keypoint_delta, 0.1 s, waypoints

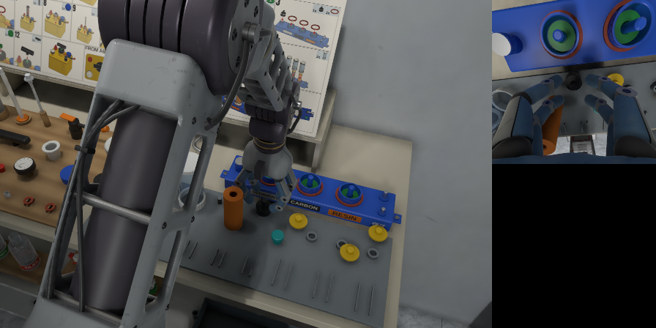R 53 689 577, 0 100 0, 91 0 -40, 34, tips 18 -25 147, 18 25 146, -18 25 147, -18 -25 147. Camera 748, 1 72 70, 100 -2 0

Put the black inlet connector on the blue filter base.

R501534501496500501504500497i500500500m500500500r500500500
